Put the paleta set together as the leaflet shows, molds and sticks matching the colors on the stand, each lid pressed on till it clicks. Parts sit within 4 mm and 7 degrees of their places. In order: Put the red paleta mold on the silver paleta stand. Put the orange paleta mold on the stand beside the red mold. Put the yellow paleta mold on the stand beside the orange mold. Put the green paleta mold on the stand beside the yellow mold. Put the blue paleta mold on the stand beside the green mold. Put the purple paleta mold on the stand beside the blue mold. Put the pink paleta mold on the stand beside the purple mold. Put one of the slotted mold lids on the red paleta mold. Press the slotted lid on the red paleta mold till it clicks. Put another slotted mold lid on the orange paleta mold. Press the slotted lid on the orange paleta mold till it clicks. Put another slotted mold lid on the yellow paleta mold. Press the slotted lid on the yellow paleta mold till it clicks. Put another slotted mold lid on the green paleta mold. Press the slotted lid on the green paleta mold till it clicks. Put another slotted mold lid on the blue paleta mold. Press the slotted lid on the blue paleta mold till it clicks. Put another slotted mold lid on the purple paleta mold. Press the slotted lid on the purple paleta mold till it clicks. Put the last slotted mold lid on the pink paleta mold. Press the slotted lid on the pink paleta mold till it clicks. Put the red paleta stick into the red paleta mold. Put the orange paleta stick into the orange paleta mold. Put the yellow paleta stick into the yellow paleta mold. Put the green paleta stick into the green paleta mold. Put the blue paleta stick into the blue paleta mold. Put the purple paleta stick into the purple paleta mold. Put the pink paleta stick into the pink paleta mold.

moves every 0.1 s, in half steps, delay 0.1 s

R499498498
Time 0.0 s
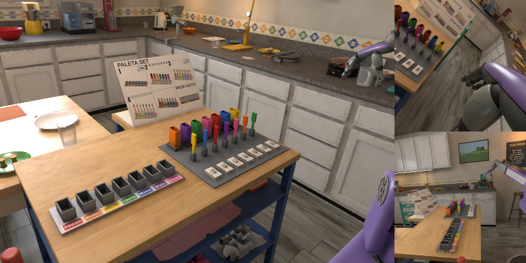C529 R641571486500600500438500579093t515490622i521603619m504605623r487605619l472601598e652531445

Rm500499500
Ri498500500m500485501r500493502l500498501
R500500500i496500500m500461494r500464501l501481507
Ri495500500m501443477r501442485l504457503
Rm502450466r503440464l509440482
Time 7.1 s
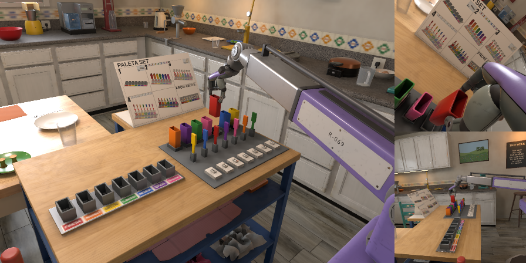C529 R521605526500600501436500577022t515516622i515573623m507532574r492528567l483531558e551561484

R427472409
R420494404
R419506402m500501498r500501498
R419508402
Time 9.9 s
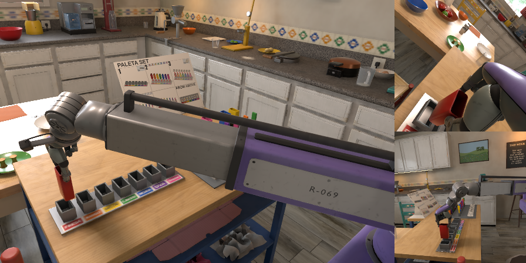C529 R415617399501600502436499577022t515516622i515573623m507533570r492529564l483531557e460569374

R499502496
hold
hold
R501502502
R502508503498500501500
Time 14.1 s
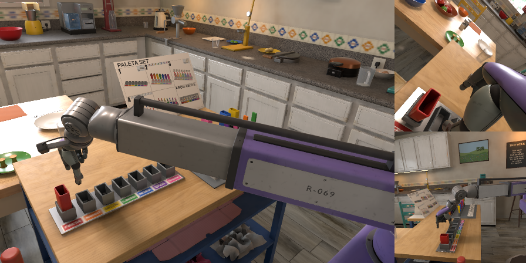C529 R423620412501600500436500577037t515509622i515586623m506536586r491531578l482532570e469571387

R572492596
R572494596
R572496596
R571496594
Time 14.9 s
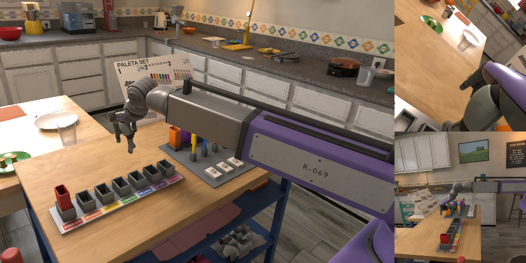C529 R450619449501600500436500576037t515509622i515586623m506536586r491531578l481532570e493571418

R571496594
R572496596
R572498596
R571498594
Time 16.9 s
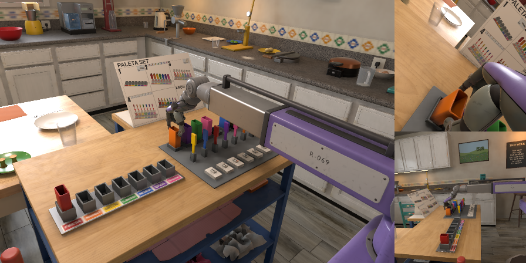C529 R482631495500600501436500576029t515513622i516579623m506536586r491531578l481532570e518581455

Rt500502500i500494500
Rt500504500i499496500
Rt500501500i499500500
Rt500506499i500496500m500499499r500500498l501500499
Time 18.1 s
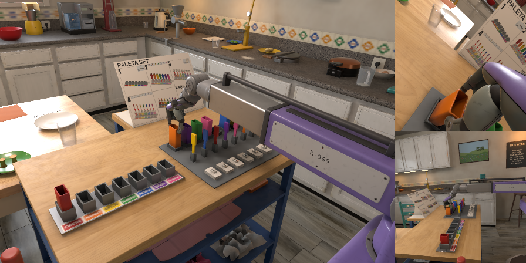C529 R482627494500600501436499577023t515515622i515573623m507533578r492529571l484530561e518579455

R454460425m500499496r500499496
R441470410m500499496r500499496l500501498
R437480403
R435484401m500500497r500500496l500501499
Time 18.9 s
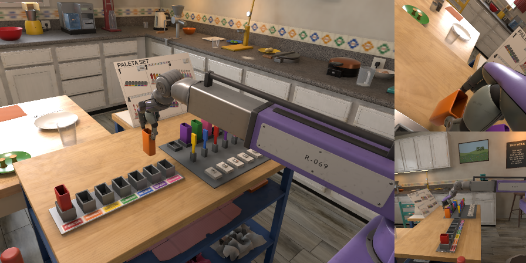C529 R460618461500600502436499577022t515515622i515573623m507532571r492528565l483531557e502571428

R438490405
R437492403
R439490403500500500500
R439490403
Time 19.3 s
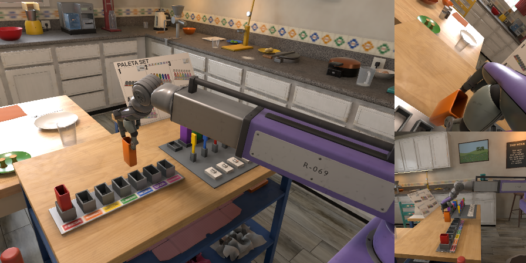C529 R448617443500600502436498577022t515515622i515573623m507532571r492528565l483531557e492569412

R438490405
R437492403
R437496403
R439502403
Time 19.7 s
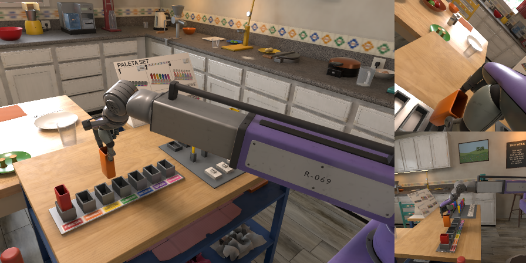C529 R435616424500600502436498577022t515515622i515573623m507532571r492528565l483531557e481568397

R445508416
R460516435501500502500
R477518460
hold
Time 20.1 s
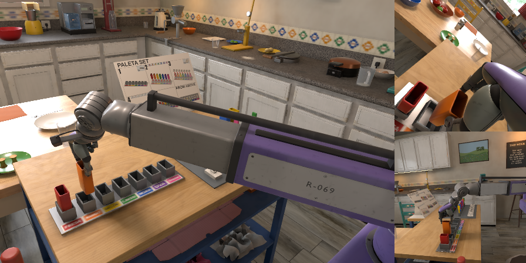C529 R426618409500600503436498577022t515515622i515573623m507532571r492528565l483531557e471570383

R499502496t500514497m500501499r500501498
hold
hold
R502502499497498499500
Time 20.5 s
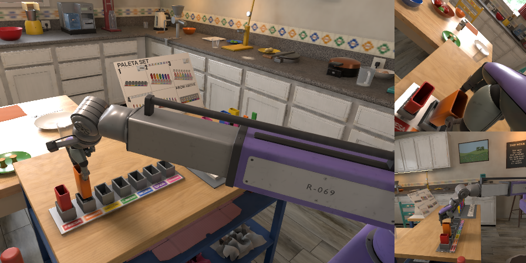C529 R425619408499600503436498577022t514516622i515573623m507533570r492529565l483531557e470571381

R500506500496498498500
R501512502
R503516501
R503524501
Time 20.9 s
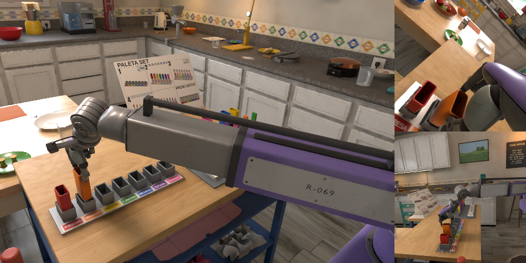C529 R424621408501600501435500576022t514516622i515573623m507533570r492529565l483531557e469572382

R502532499
R503538501
R503538501
R503524501
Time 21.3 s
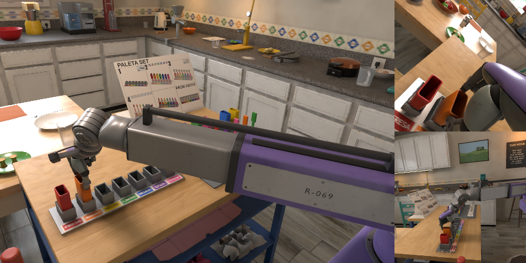C529 R425628408501600501435500576022t514516622i515574623m507533570r492529565l483531557e469577382

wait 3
Rt500510499i501490499
Rt500503500i500497500r500500499
Rt500499500i500501500r500499500
Rr499500500
Rt500499500i500501500r500500499
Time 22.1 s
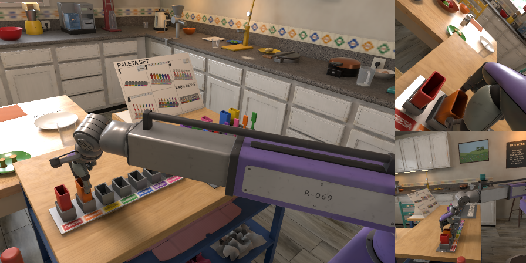C529 R424630408501600501435500576024t514514622i515575623m507533570r492528565l483531557e469580382

hold
Rt500497500i500503500r500500499
Rt500495500i500507500m500500504r500500503l500500503
Rt501496500m500501505l499500505
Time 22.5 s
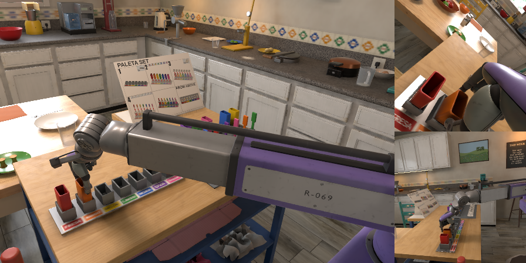C529 R424630408501600501435500576029t514511622i515579623m507533571r492528566l483531557e469580382

Rt501499500m500502509r499502508l499501510
Rt501502500m500501507r499502507l500500506
Rm500501505r499501505
Rm500501503r500501503l500500504
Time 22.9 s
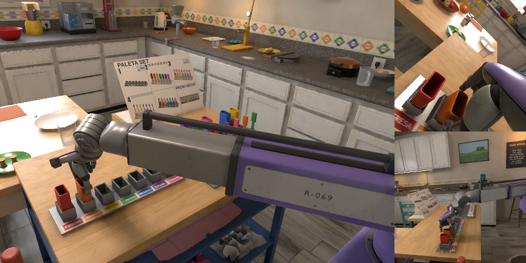C529 R424630408501600501435500576033t515511622i515583623m507534579r492530574l482531565e469580382

Rm500501503r500501503l500501505
Rm500501503r500501503
Rm499501503
Rm499501503l500501502
Rm500501503
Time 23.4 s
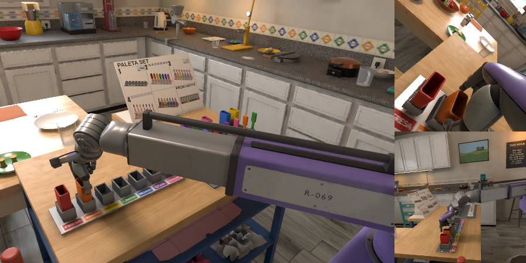C529 R424630408501600501435500576033t515512622i515583623m506535584r491531578l482532570e469580382

R503482501t500497500i500503500
R504456502m500501502
R519436518
R544436545
R566450572
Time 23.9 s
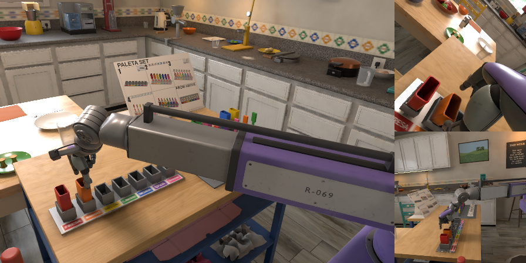C529 R426622410501600501435500576037t515509622i515586623m506537587r491531578l482532570e473572385

R577468586
R582482592
R585490593
R586494595500500500500
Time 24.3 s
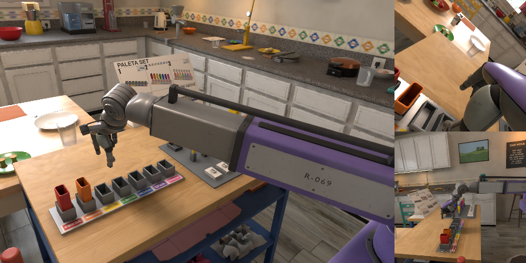C529 R439617424500600501435500576037t515509622i515586623m506537587r491531578l482532570e483569395

R586496595
R587498596
R586500595
R585500593
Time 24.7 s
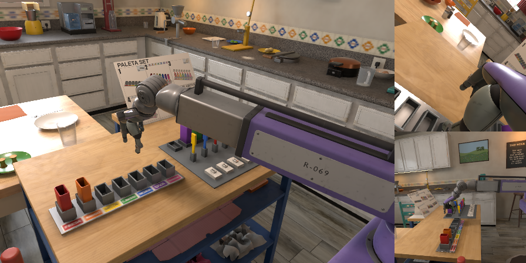C529 R455616443500600500435500576037t515509622i515586623m506537587r491531578l482532570e497569410

R585500593
R586498595
R587498596
R584498596
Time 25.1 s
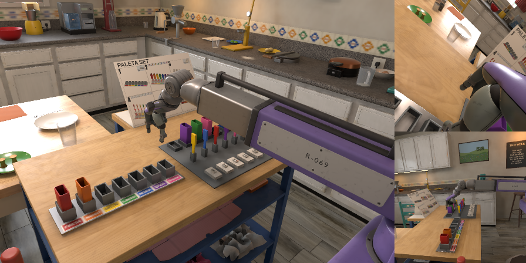C529 R473617463500600500435500576037t515509622i515586623m506537587r491531578l482532570e514569429

R584500596
R585500593500500500500
R585500593
R585500593
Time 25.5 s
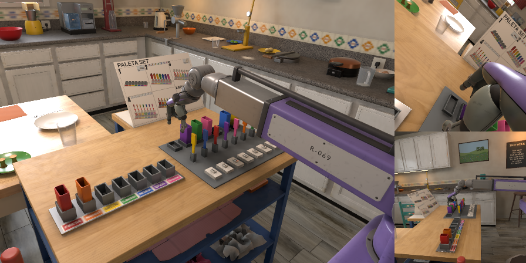C529 R488617481500600500435500576037t515509622i515586623m506537587r491531578l482532570e527569445

R585500593
R586500595500502500500
R585498593
R585498593
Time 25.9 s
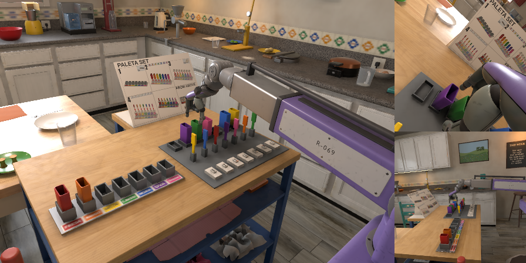C529 R504617500500600500435500576037t515509622i515586623m506537587r491531578l482532570e539569461

R585500593
R586500595
R585500593
R585500593
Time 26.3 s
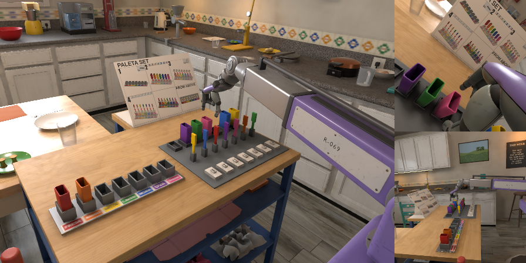C529 R518617516500600499436500576037t515509622i515586623m506537587r491531578l482532570e549569474

R583502591
R583506591
R585510593
R572516582
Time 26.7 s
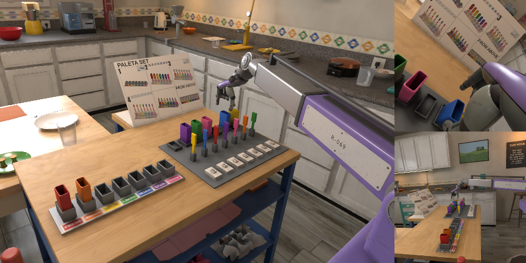C529 R536619536500600499435500576037t515509622i515586623m506537587r491531578l482532570e565571495

R558522563
R536520536
R517512515
hold
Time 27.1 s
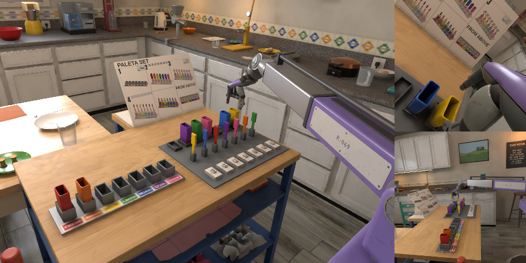C529 R545622547500600499435500576037t515509622i515586623m506537587r491531578l482532570e572573504

hold
hold
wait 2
R499496498
hold
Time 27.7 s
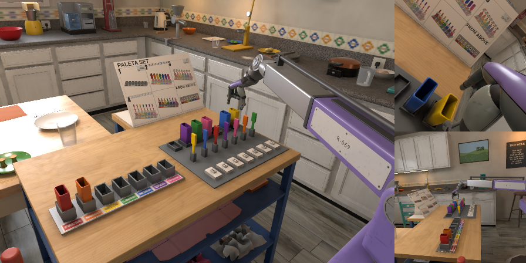C529 R546623548500600500436500577037t515509622i515586623m506537587r491531578l482532570e572574504

hold
hold
R501514497
R501532497t500502500i500498500
R501540497t500505500i500494500
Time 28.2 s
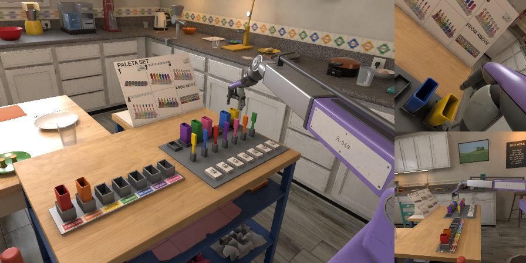C529 R546625548500600500436500577037t515509622i515586623m506537587r491531578l482532570e572574504

R501534497i500495500
R501520497i500494500
Ri500493500
R502498499t500501500
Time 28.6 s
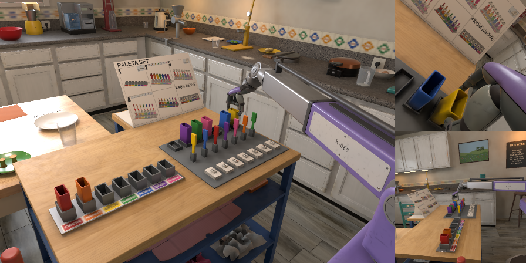C529 R546631547500600500436500577029t515514622i515579623m506537587r491531578l482532570e572581504

R502498499t500502500i500494500
Rt500504500i500499500
Rt500503499i500499500
Rt501507499i501494500m500499498r500499497l501500498
Rt501511498i501488499m500498496r500499496l501499496
Rm500498496r500499496l502499496
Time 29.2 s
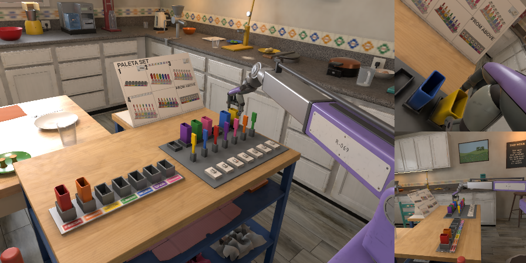C529 R546631547500600500436500577025t515515622i515575623m506536586r491531578l482532570e572581504

Rt501514498i501485498m500498496r500499496l502499496
Rm500498496r500499496l502500496
R501484497m500499496r500499496l501499496
R501458497m500499496r500499496l501499496
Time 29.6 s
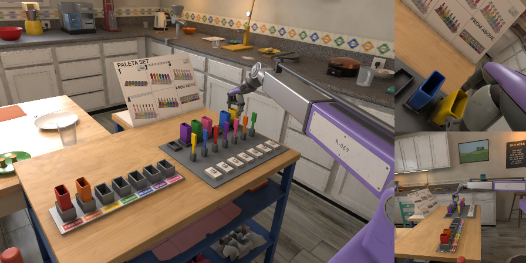C529 R546631547500600500436500577023t515516622i515574623m506534581r492530573l484531564e572581504

R498426497i502487498m500499496r500499496l500499496
R496400493m500499496r500499496
R486386483m500499496r500499496
R473384465i501487498m500499496r500500496l500501499
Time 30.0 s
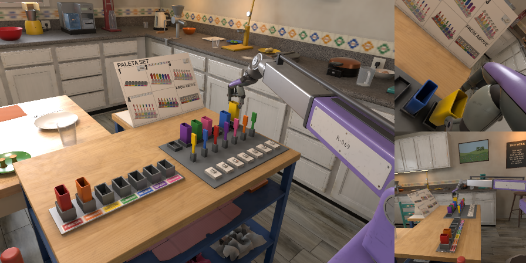C529 R545619547500600500436500577022t515515622i516573623m507533576r492529569l484530559e571571504

R457406445m500500496r500500496l500501499
R438438423
R427472409
R417494402m500500498r500500497l501500500
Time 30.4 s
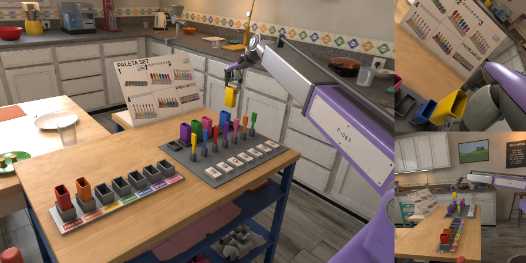C529 R538601538500600500436500577022t515515622i515573623m507532571r492528566l483531557e565555495

R418506400
R419510402
R419510402
R419510402501498502500
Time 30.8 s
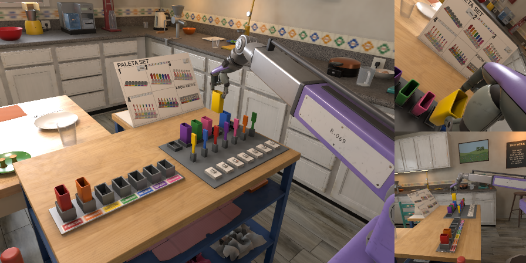C529 R522602519500600500436500577022t515515622i515573623m507532570r492528564l483531556e552556477

R419510402
R418510400
R419510402
R419510402
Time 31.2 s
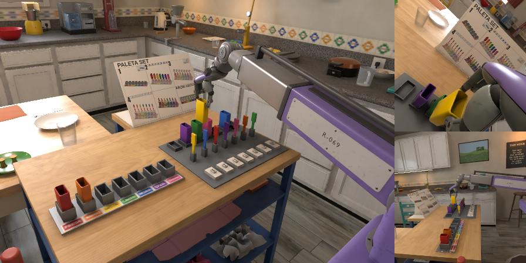C529 R506604501500600501435499576022t515515622i515573623m507532570r492528564l483531556e539558460

R420508404
R419508402
R419508402
R419510402500500500500
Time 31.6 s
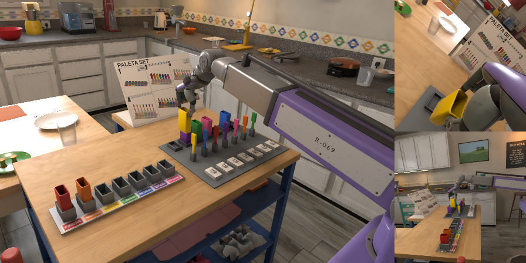C529 R490606482500600501435499576022t515515622i515573623m507532570r492528564l483531556e526560443

R420510404
R419510402
R419510402
R419510402
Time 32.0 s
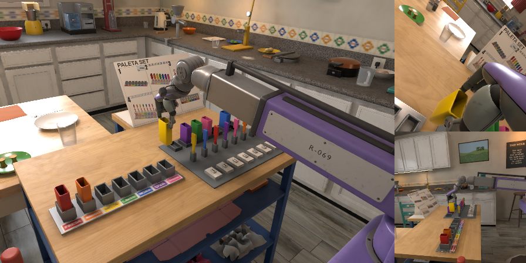C529 R474608463500600502435499576022t515515622i515573623m507532570r492528564l483531556e513562427

R419510402
R420510404
R420508404
R419508402
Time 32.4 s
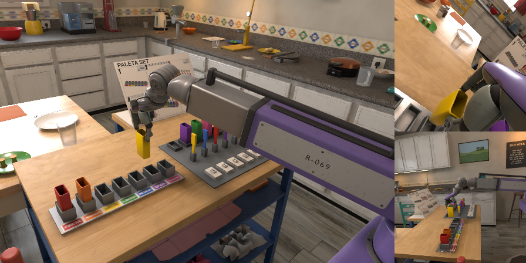C529 R456611442500600502435499576022t515515622i515573623m507532570r492528564l483531556e496565407

R419510402
R422516406
R432524418
R451534439
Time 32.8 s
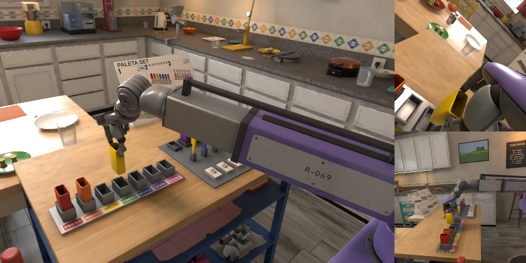C529 R440614424500600502435499576022t515515622i515573623m507532570r492528564l483531556e483568393

R470530462
R489516483
hold
hold
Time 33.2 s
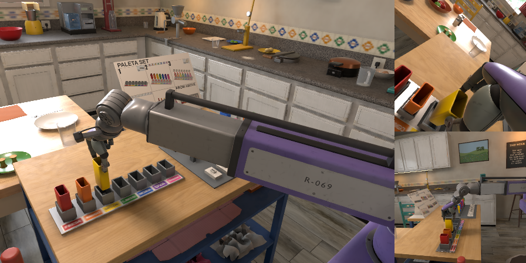C529 R435619417500600501435499576022t515515622i515573623m507532570r492528564l483531556e479571389

hold
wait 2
R504498502
hold
R504498502
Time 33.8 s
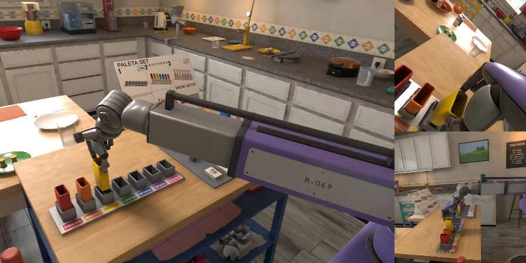C529 R435619417500600501435499576022t515515622i515573623m507532570r492528564l483531556e480571389

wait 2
R504500499500502500500
R503504498499504498500
R503510498
R502516499
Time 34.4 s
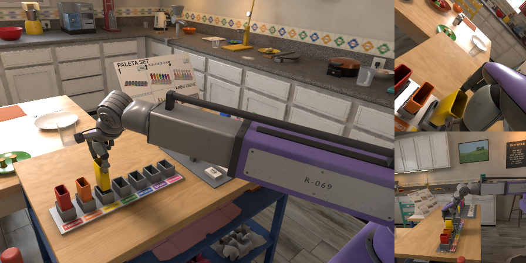C529 R435620417500600501436499577022t515515622i515573623m507532570r492528564l483531556e480572389

R503524501
R503532501
R504538499
R503538501
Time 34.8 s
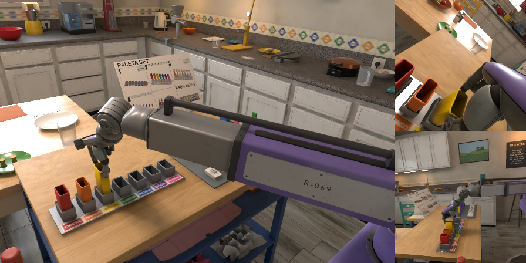C529 R435624417501600501437500577022t515515622i515573623m507532570r492528564l483531556e479575389

R502524499
hold
hold
hold
